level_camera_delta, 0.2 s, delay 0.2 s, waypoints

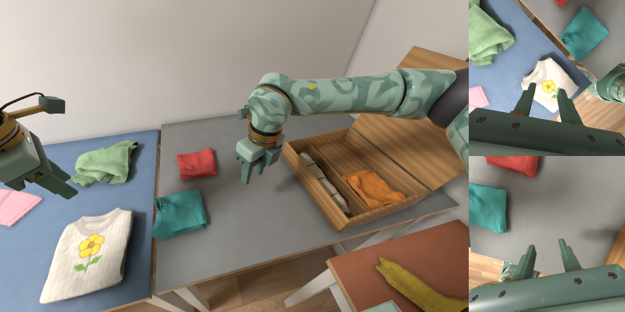R 47 377 301, -11 99 -3, 74 11 66, 41. L -332 299 213, 6 99 10, 70 3 -71, 40. Base. Head -14 46. Camera 502, 0 72 70, 100 0 0

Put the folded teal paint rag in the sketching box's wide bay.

R464507494499511501500 L500500500500501500500 B500500500 E501500
